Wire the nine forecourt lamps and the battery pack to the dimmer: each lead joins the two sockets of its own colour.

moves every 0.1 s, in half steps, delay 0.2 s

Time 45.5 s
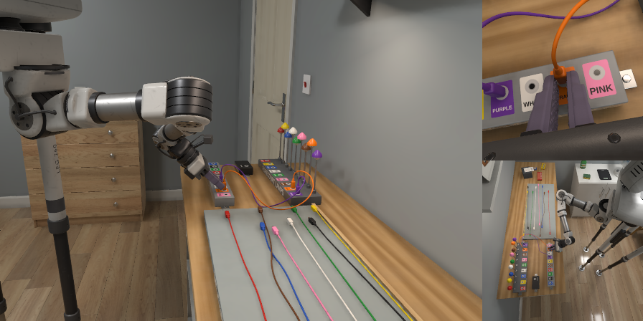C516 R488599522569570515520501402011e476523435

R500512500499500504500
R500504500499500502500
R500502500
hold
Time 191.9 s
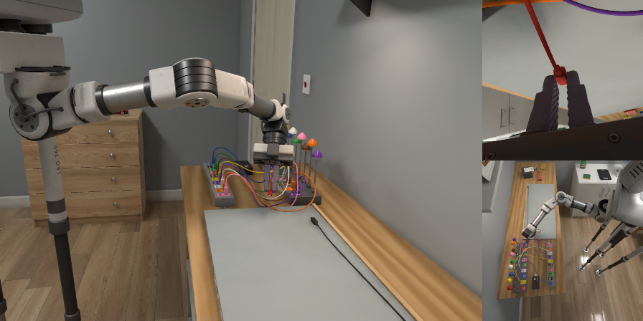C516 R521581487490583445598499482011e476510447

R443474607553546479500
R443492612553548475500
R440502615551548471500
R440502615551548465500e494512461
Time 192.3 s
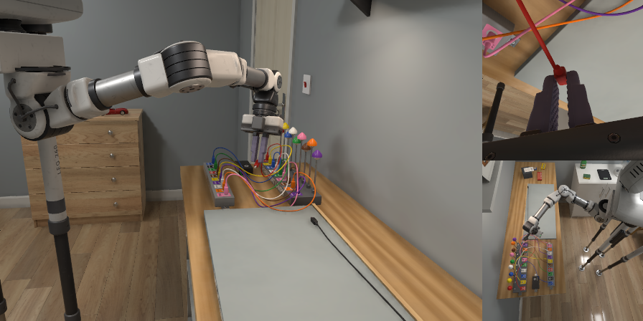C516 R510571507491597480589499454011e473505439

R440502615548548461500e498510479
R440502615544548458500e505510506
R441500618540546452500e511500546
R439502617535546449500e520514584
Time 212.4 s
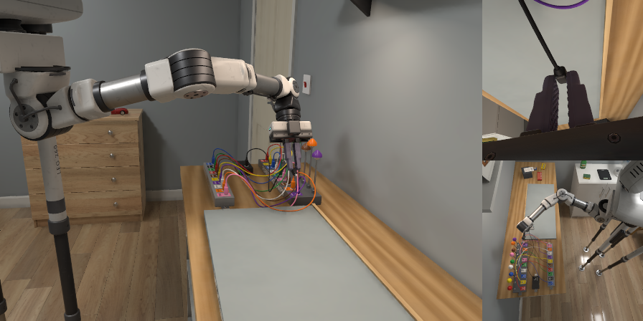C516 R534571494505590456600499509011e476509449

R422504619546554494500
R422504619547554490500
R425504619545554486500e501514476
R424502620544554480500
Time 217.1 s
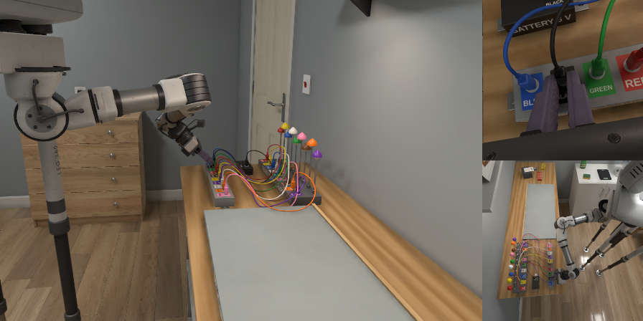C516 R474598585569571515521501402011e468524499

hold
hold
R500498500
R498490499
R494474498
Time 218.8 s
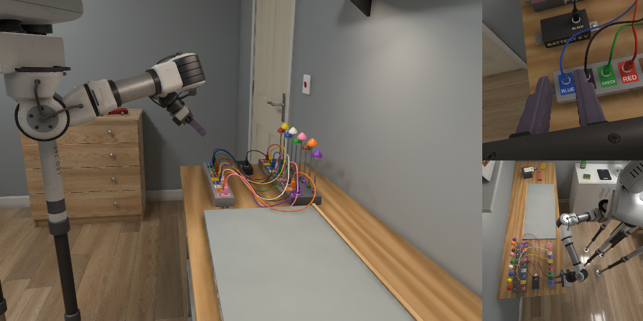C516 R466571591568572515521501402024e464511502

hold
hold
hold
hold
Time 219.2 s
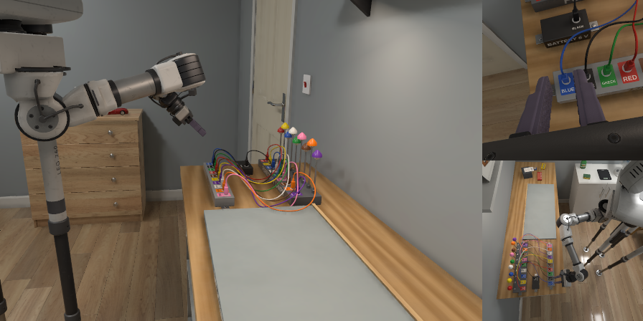C516 R466571591568572515521501402024e464511502

hold
hold
hold
hold
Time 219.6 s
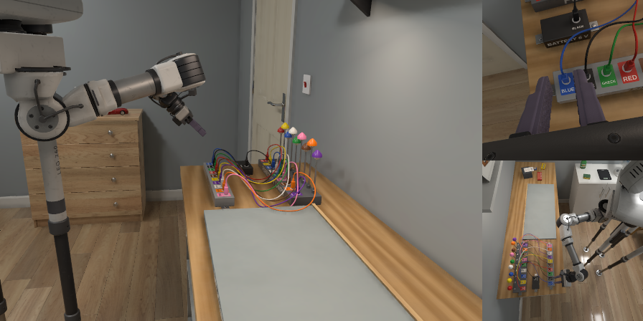C516 R466571591568572515521501402024e464511502

done
